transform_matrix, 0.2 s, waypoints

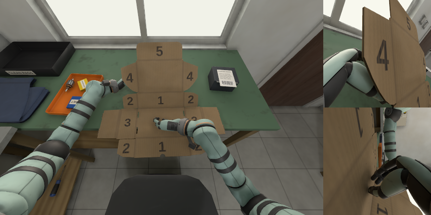R 417 3 775, 64 30 -71, -12 95 29, 12, tips 9 27 104, 17 52 105, 3 52 105. L 598 101 820, -20 -95 -24, -98 21 -4, 81, tips 10 8 104, 17 -86 105, 3 -90 105. Base. Head 0 45. Camera 189 0 1262, 52 0 -85, 0 -100 0
right matrix: -0.757 -0.122 0.642 0.417 0.101 0.949 0.300 0.003 -0.646 0.291 -0.706 0.775; gripper: 0.012; thumb: 0.009 0.027 0.104; index: 0.017 0.052 0.105; middle: 0.003 0.052 0.105
left matrix: -0.086 -0.976 -0.200 0.598 -0.227 0.214 -0.950 0.101 0.970 -0.036 -0.240 0.820; gripper: 0.081; thumb: 0.010 0.008 0.104; index: 0.017 -0.086 0.105; middle: 0.003 -0.090 0.105
base: 0.000 0.000 0.000
head: 0.000 0.788

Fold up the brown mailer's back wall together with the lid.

right matrix: -0.769 -0.118 0.629 0.418 0.100 0.949 0.300 0.004 -0.632 0.294 -0.718 0.767; gripper: 0.018; thumb: 0.033 0.022 0.104; middle: 0.004 0.052 0.106
left matrix: -0.103 -0.944 -0.312 0.577 -0.219 0.328 -0.919 0.093 0.970 -0.026 -0.241 0.834; thumb: 0.019 0.013 0.102; index: 0.018 -0.089 0.104
